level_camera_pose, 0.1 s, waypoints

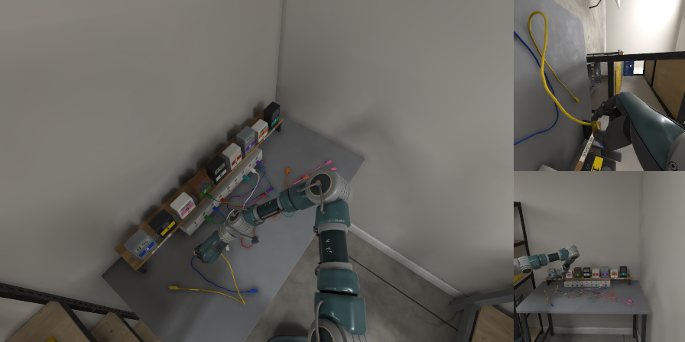R -204 956 273, -68 70 22, -32 -2 -95, 1, tips 10 36 123, 25 58 126, 6 45 63, -10 43 56, -22 42 51. Base. Camera 1119, 0 83 55, 100 0 0
R449739318432570522468498405001t500500500i500500500m500500500r500500500l500500500 B500500500

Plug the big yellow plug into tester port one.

R445756338440571536447498415000t512520493i494477489
